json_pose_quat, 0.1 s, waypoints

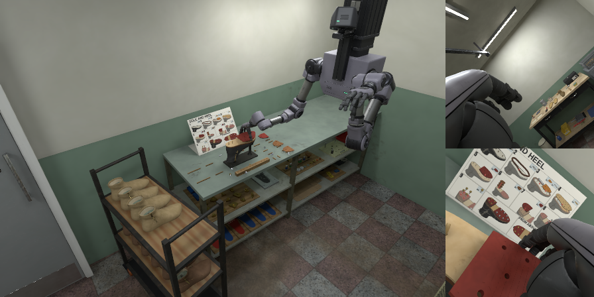R 400 -473 214, 0 -3 -100, -2 -100 3, 96, tips 15 -14 122, 26 108 123, 5 108 124, -16 107 121, -39 99 105. L 514 340 734, 63 21 -75, -77 -1 -64, 96, tips 15 12 123, 26 -105 124, 5 -106 125, -16 -106 122, -40 -102 103. Base. Camera 1507 904 1232, -46 -71 -54, -83 56 -3
{"right": {"position": [0.400, -0.473, 0.214], "rotation": [0.013, 1.000, -0.009, 0.000], "gripper": 0.096, "thumb": [0.015, -0.014, 0.122], "index": [0.026, 0.108, 0.123], "middle": [0.005, 0.108, 0.124], "ring": [-0.016, 0.107, 0.121], "little": [-0.039, 0.099, 0.105]}, "left": {"position": [0.514, 0.340, 0.734], "rotation": [0.307, -0.690, 0.633, -0.172], "gripper": 0.096, "thumb": [0.015, 0.012, 0.123], "index": [0.026, -0.105, 0.124], "middle": [0.005, -0.106, 0.125], "ring": [-0.016, -0.106, 0.122], "little": [-0.040, -0.102, 0.103]}, "base": [0.000, 0.000, 0.000]}

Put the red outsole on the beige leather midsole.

{"right": {"position": [0.399, -0.473, 0.211], "rotation": [0.010, 1.000, -0.002, -0.001], "gripper": 0.092, "thumb": [0.016, 0.010, 0.127], "index": [0.025, 0.094, 0.127], "middle": [0.005, 0.100, 0.125], "ring": [-0.016, 0.102, 0.122], "little": [-0.040, 0.099, 0.105]}, "left": {"position": [0.514, 0.339, 0.733], "rotation": [0.305, -0.691, 0.633, -0.172]}, "base": [0.000, 0.000, 0.001]}
